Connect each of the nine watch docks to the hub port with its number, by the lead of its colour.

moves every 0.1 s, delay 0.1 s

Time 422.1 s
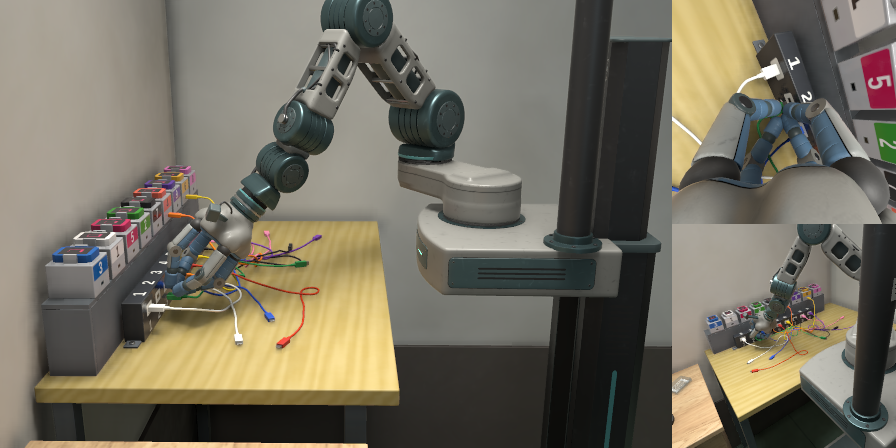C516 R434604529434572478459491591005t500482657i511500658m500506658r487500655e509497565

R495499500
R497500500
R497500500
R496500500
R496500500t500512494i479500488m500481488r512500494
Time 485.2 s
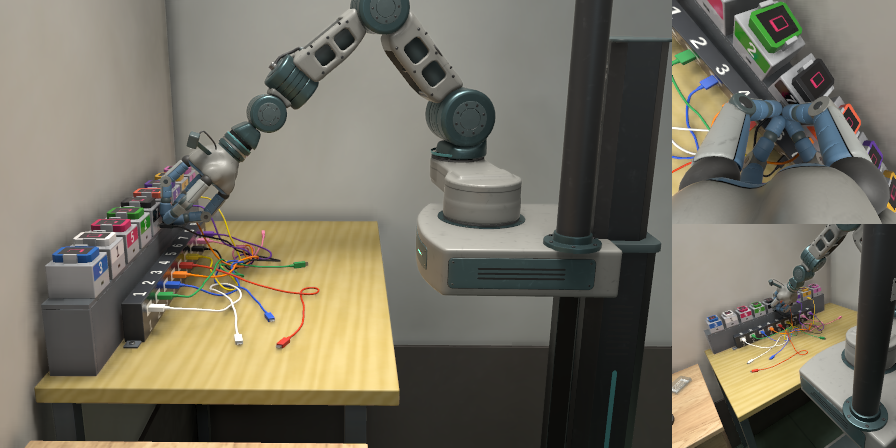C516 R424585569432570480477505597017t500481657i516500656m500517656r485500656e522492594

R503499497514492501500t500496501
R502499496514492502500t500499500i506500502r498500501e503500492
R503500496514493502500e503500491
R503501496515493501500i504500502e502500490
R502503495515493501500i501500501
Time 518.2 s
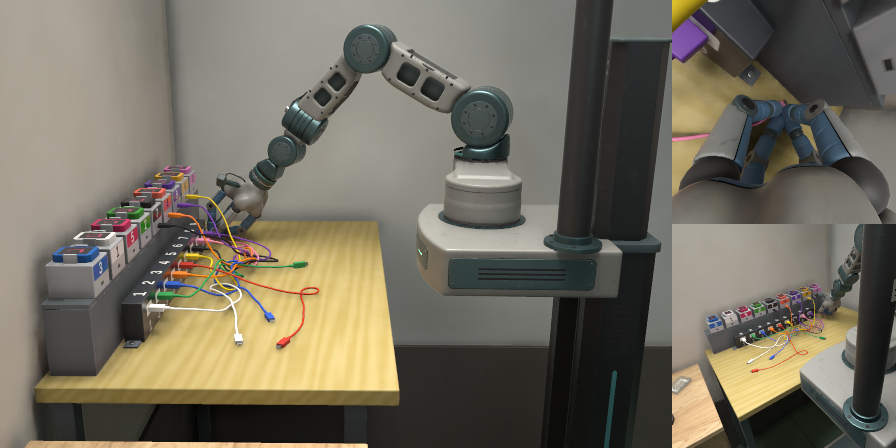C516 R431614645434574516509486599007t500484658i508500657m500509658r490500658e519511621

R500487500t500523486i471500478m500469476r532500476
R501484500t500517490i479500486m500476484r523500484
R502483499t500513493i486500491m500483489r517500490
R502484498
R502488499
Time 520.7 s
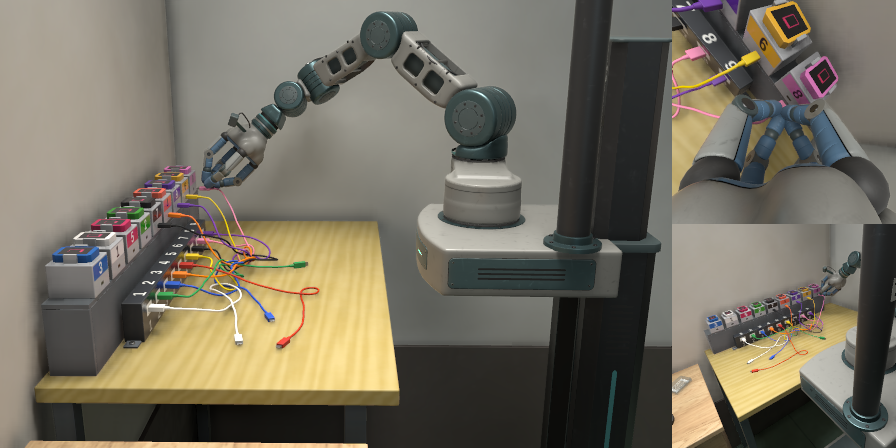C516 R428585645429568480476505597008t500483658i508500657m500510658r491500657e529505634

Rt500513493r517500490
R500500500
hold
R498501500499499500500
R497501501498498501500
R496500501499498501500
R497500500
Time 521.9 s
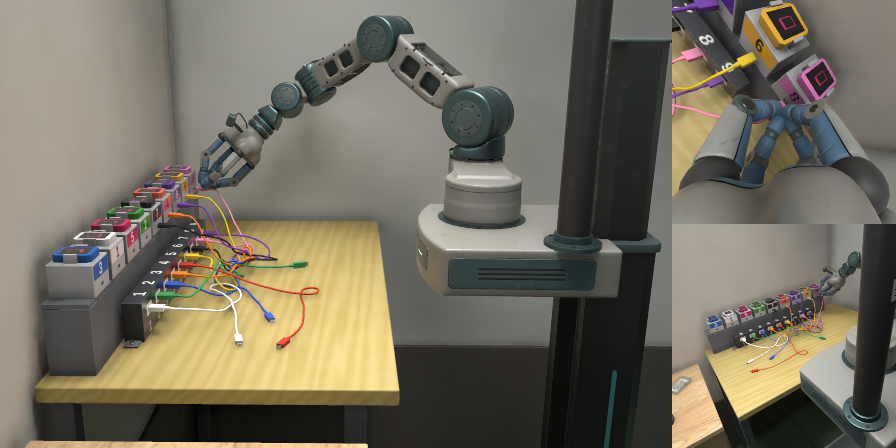C516 R427585645429567477474506596008t500483658i508500657m500510658r491500657e527507635

Rt500520489i476500483m500472481r527500482
Rt500522487i473500480m500469478r530500479
Rt500524485i470500478m500466475r532500476
Rt500525484i469500476m500465473r534500474
R500500499e502504500
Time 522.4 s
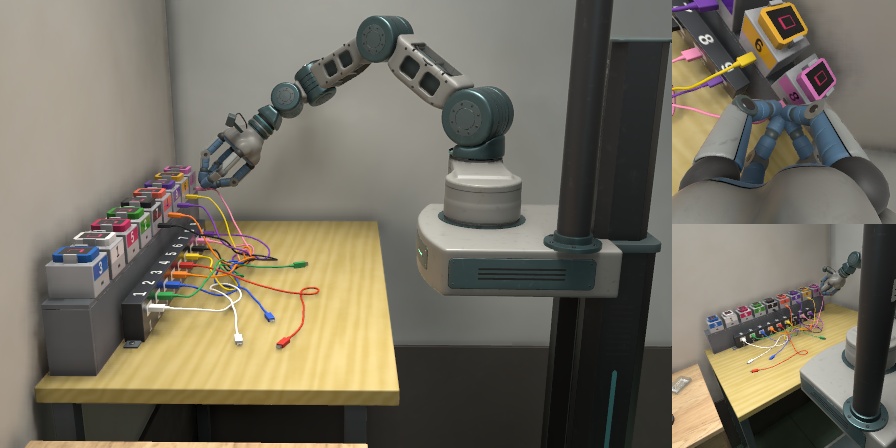C516 R427585645429567477474506596007t500483658i507500656m500510658r491500657e527507635

R501500499
Rt500523486i473500480m500468477r531500478
R500500499t500518490i480500487m500476484r523500485
R499500499t500513493i487500492m500482490r516500490
R498500499
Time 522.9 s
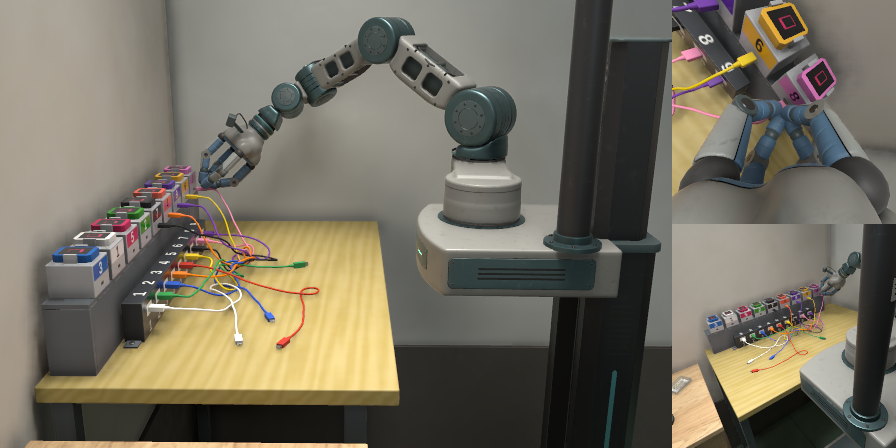C516 R427585645429567477474506597008t500483658i507500656m500510658r491500657e528508635

R497500499
Rt500515492i483500489m500478487r520500488
R497500500t500517491i479500487m500475484r524500485
Rt500520489i476500484m500472481r527500482
Rt500522487i473500481m500469478r530500479
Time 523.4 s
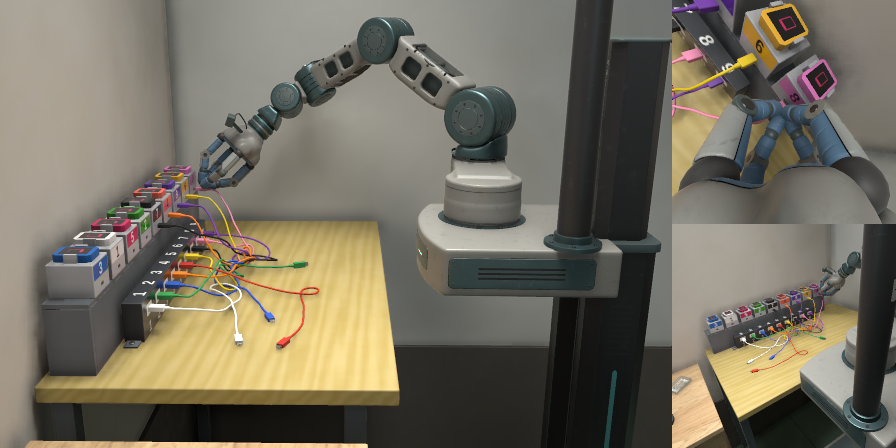C516 R426585645429567477474506596008t500483658i507500656m500511658r491500657e527508635

Rt500524485i471500478m500466475r532500476
Rt500525484i470500476m500465473r534500474
hold
R497499499
R496499499
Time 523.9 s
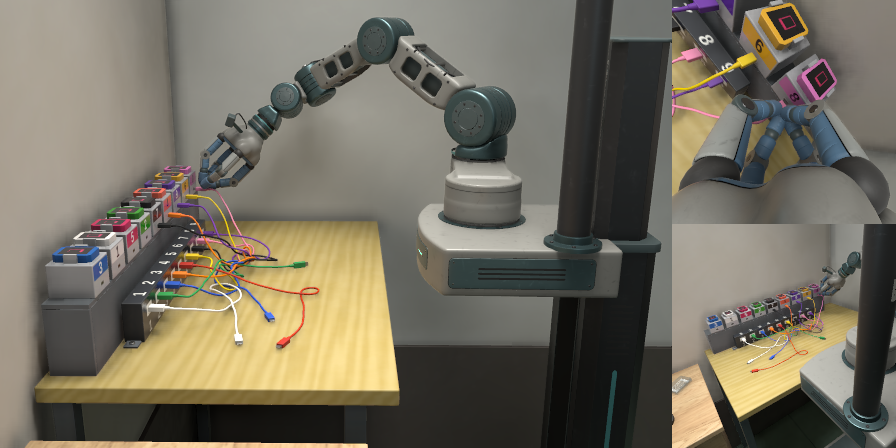C516 R426585645429567477474506596008t500483658i507500656m500510658r491500657e527508635

hold
R495499499
hold
hold
hold
R495500500
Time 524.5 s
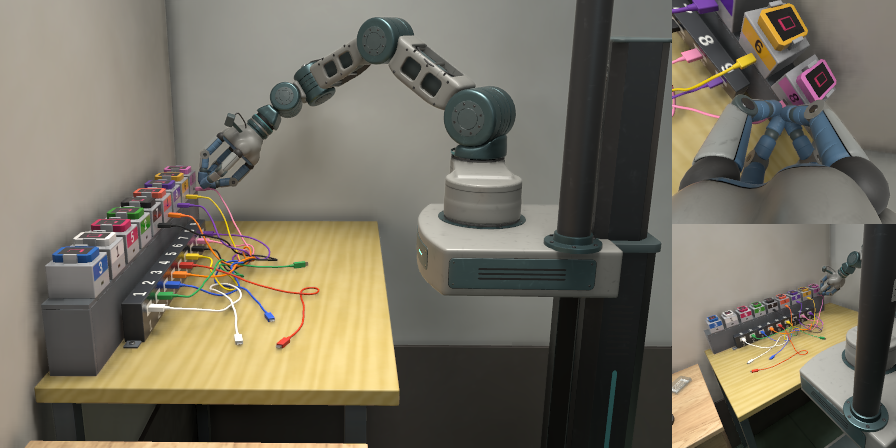C516 R426585645430567477474506596008t500483658i507500656m500510658r491500657e527508635

R494500500
hold
R494499499
hold
hold
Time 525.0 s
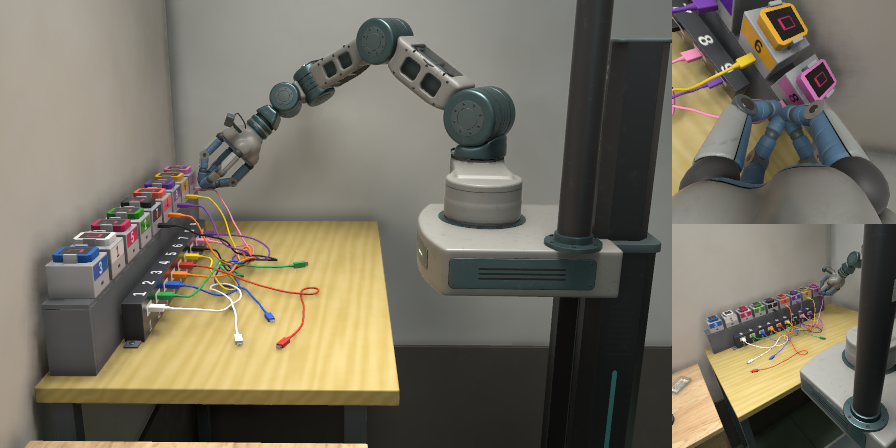C516 R426585645430567477474506596008t500483658i507500656m500510658r492500657e527508635

R493499499
R492499500
hold
R491499499
hold
hold
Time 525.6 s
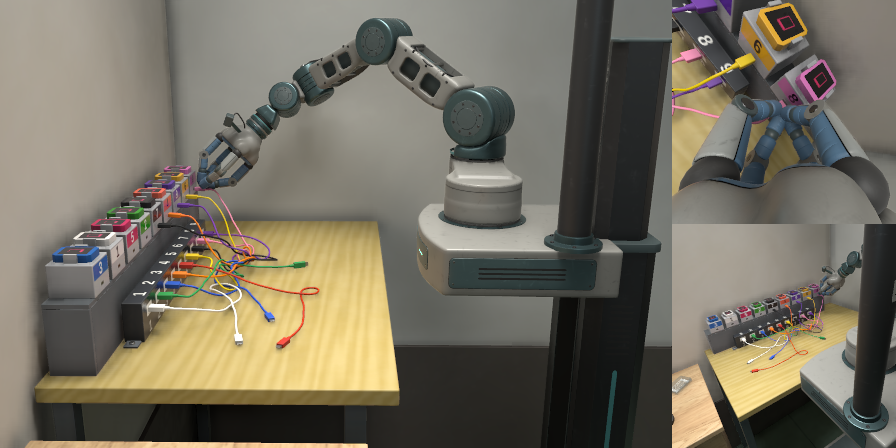C516 R425585645430567477474506596008t500483658i507500656m500510658r492500657e526509635

R495500500
Rr532500475
hold
hold
hold
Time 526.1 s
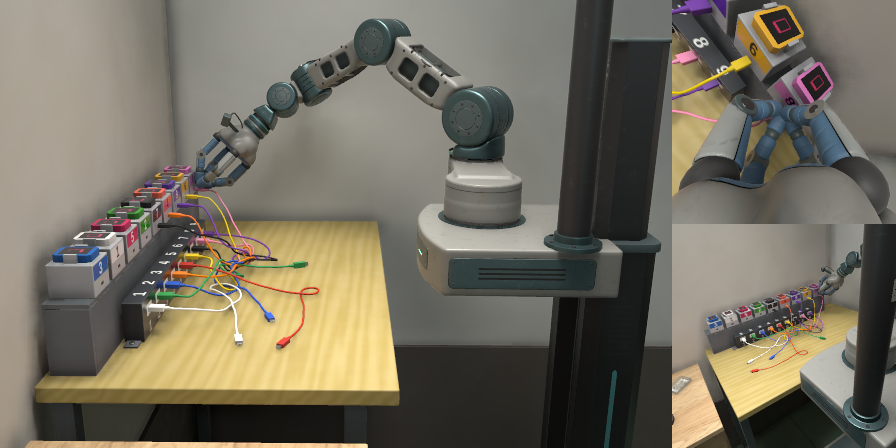C516 R424585645429567477474506596007t500483658i507500656m500510658r493500656e525509635

R498500500500500500500t500522486i474500480m500469477r528500479
R500500500t500512493i489500491m500485489r512500490
R501500500502499500500t500499498i508500500m500505498r492500499
R501500500505497500500t500494500i515500502m500512500r485500501
R503499499509496500500t500493500
R505499498513494501500i513500503
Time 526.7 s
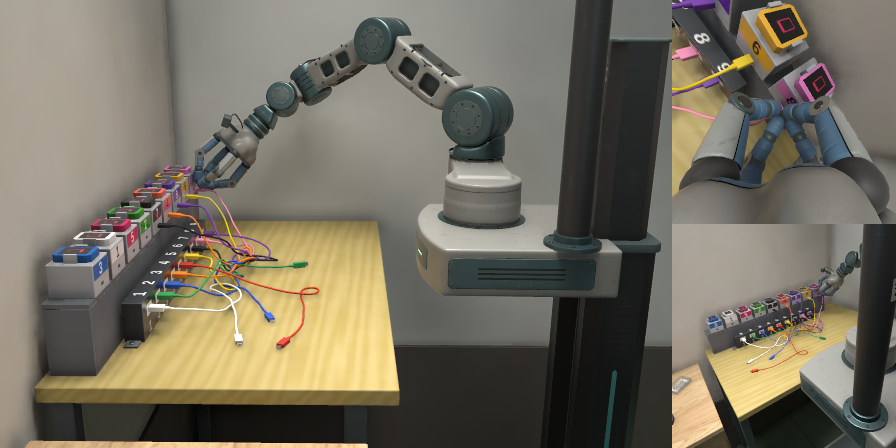C516 R425585645430569479471499596021t500479657i514500655m500519657r482500656e526507634

R505499495516493501500t500498500i512500503
R504500495516493501500i510500502
R503502495516493501500i508500502
R502503496516493501500
R501503495516493500500i503500501
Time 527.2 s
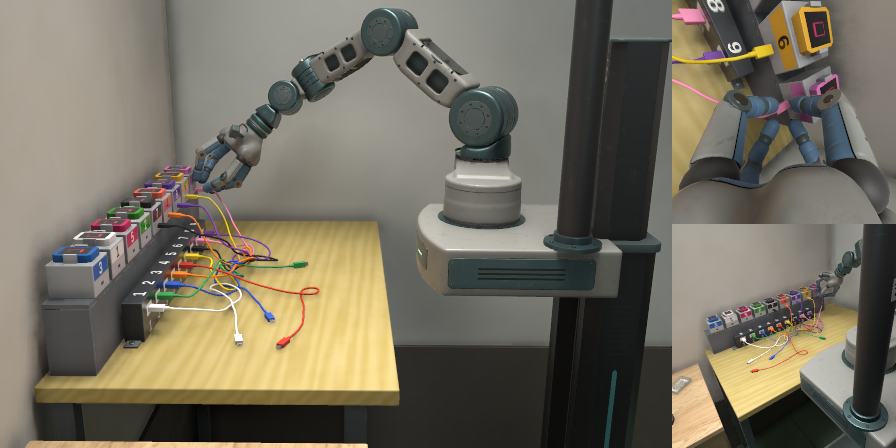C516 R427586643430571491460472587026t500477657i526500658m500522658r478500657e529503627

R500503496516493500500i501500501
R500504497516493501500
R499503498515494501500i497500499
R499501498510497500500i496500499
Ri496500499e503502495
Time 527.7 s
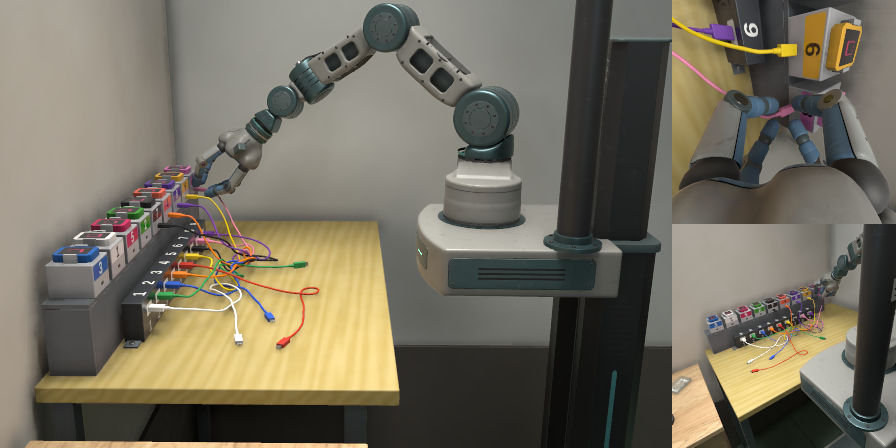C516 R427587642430571501451450572026t500477657i525500658m500522658r478500657e529501622

R500500500500500500500
hold
hold
hold
R500500500
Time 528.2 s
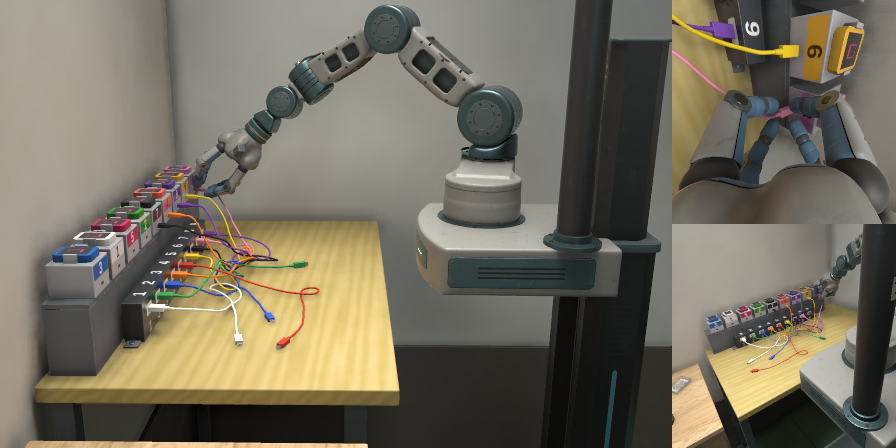C516 R427587642430571501451450572026t500477657i523500658m500522658r478500657e530502622

R501500500t500510500i495500500m500494500r505500500
R502500499500502500500
R503499498t500505500i495500500
Rt500498500i495500500m500495500r505500500
R500499500500501500500i495500500m500496500r505500500
Rt500505498i495500497m500494497r505500497
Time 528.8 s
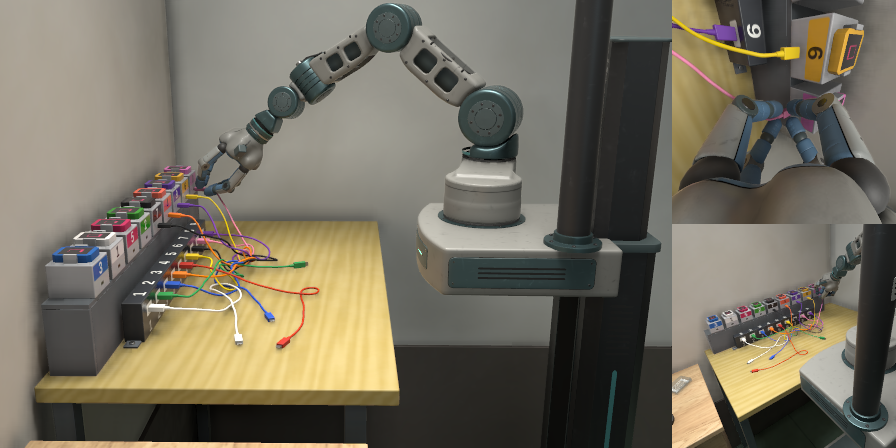C516 R428587641430571503453450573014t500484657i518500658m500517658r482500657e531501621

R499499500500499500500t500504500i497500500m500498500r502500500
R497498501500497500500t500506498i491500496m500491496r508500496
R496498502t500510495i484500492m500484492r516500492
R495499501t500513493i481500489m500480489r520500489
R495500500t500511494i485500491m500484491r517500491
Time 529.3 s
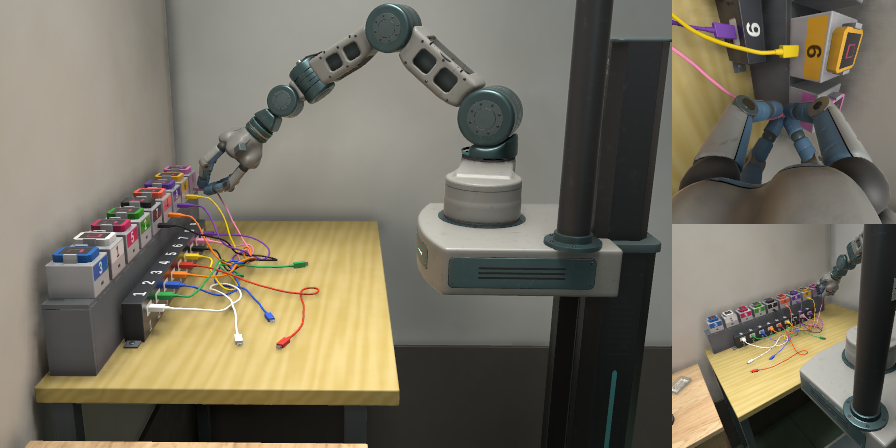C516 R427587642430571501451451572006t500485657i511500656m500511656r487500656e530502622

R494500500t500509495i487500493m500487492r514500492
R493501500t500508496i488500494m500488494r513500494
R492501500i489500494m500489494r512500494
R492501499
hold
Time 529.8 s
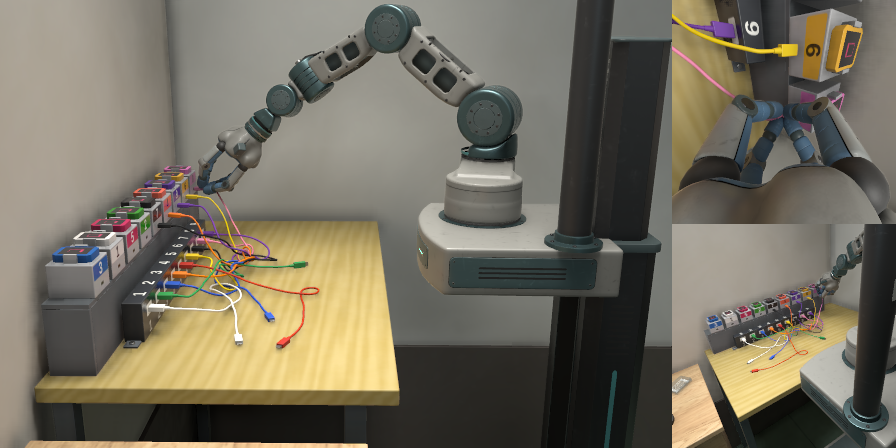C516 R427587642430571501451451572005t500485657i511500656m500510656r487500656e529502622

hold
R497500500
R501500500t500507496i490500494m500490494r512500494
R501500500t500504497i495500496m500495496r507500496
R501501500t500497500i504500500m500505500r497500500
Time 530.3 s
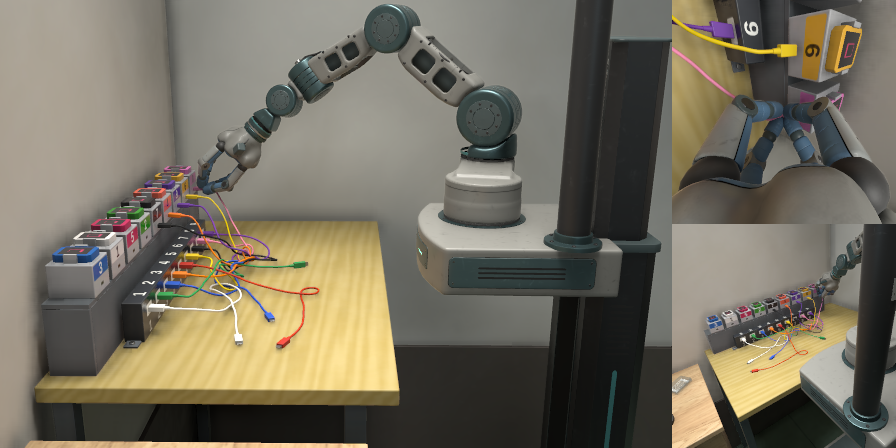C516 R427587642430571501451450572005t500485657i511500656m500510656r488500656e530502622

Rt500493501i511500502m500512501r491500501
Rt500492501i511500502r490500501
Rr491500501
Rm500504501r496500501
Rt500500501r499500500
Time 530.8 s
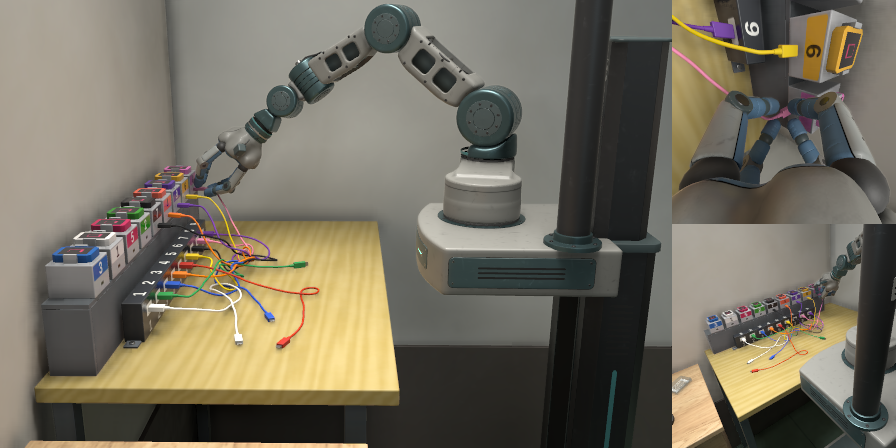C516 R427587642430571501451450572025t500477657i522500657m500521657r478500657e530502622

Rt500501500
R500499500
hold
hold
R501499500
R503497500
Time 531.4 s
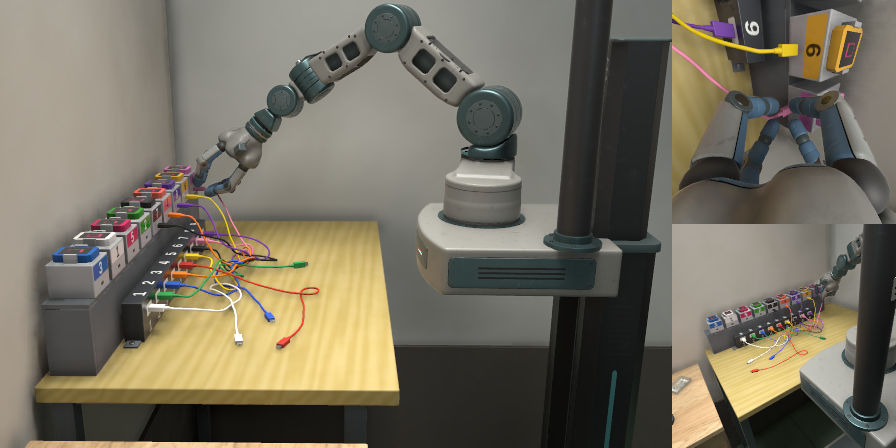C516 R427587642430571501451450572025t500478657i523500657m500522658r478500657e530502622

R506494500
R510491500
R513489499
R515488499
R516488500
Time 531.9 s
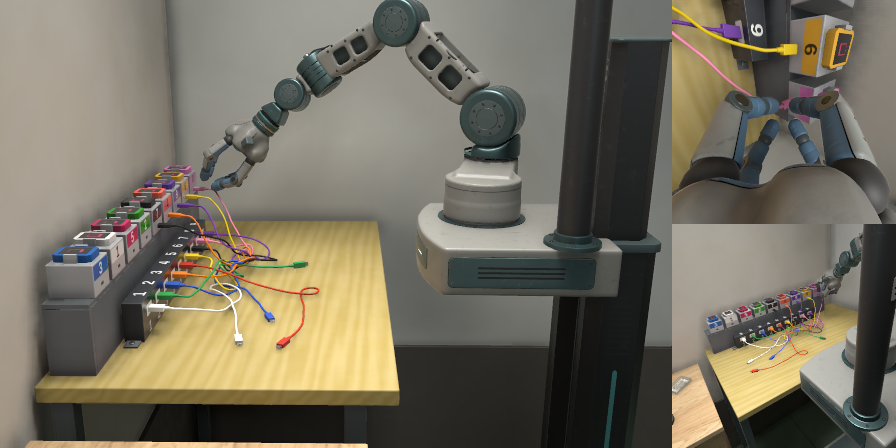C516 R433582642430571501451450572025t500478657i523500657m500522658r478500657e536498621

R514490500
R510492499
R505496499
hold
hold
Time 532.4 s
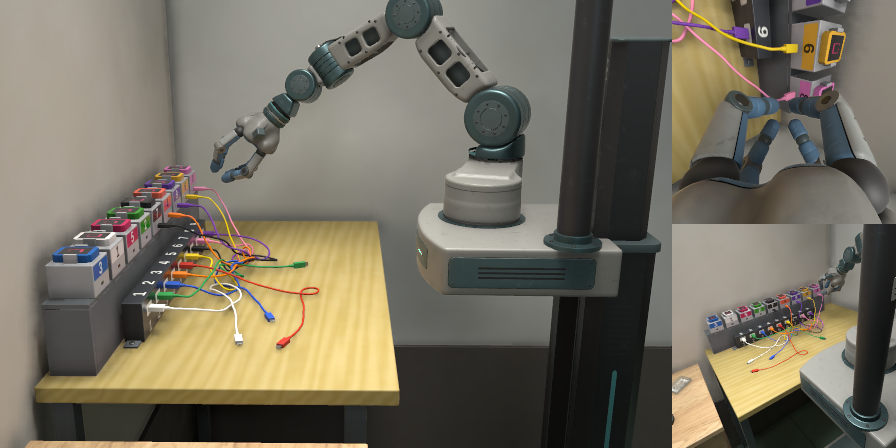C516 R437578642430571501451450572025t500478657i523500657m500522658r478500657e540495620

hold
R502500499500497500500t500505500i495500500m500495500r505500500
R504500497500494500500
R507500495499490499500t500505500i495500500m500495500
R508500491499487498500t500501500i499500500m500499500r501500500
R509500488499484498500t500505498i492500497m500492497r507500497
